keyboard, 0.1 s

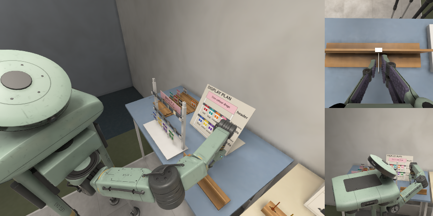R 169 703 414, -33 93 -19, -50 0 87, 14. Base. Camera 747, -4 60 80, 100 7 0

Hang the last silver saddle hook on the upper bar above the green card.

-
